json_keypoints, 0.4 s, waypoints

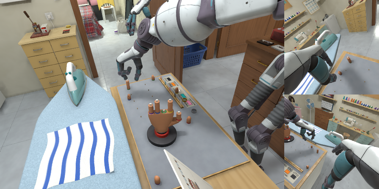R 662 -363 267, -6 25 -97, 97 24 0, 119, tips 21 -14 152, 30 130 154, 6 130 154. L 803 -63 147, 2 -2 -100, -88 47 -2, 19, tips 21 -31 153, 23 -85 155, 9 -55 93. Camera 873 660 573, -13 -79 -60, -97 22 -10
{"right": {"points": [669.5, -393.1, 383.4, 594.3, -379.7, 267.7, 729.3, -346.6, 267.3], "thumb": [21.4, -13.5, 151.9], "index": [29.9, 129.6, 153.6], "middle": [5.8, 130.2, 154.5]}, "left": {"points": [801.3, -60.9, 266.9, 786.0, -53.8, 146.5, 820.3, -72.1, 147.3], "thumb": [21.3, -30.6, 152.9], "index": [22.6, -85.4, 154.8], "middle": [9.0, -54.5, 92.8]}}

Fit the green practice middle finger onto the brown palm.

{"right": {"points": [669.0, -393.7, 382.8, 594.7, -379.6, 266.5, 729.9, -347.5, 267.1], "thumb": [21.3, -13.4, 152.0], "index": [30.0, 129.5, 153.6], "middle": [5.7, 130.2, 154.5]}, "left": {"points": [811.3, -156.0, 232.7, 795.2, -155.7, 112.2, 833.6, -155.8, 113.2], "thumb": [21.8, -31.2, 152.8], "index": [22.4, -86.2, 154.8], "middle": [8.9, -54.6, 93.0]}}
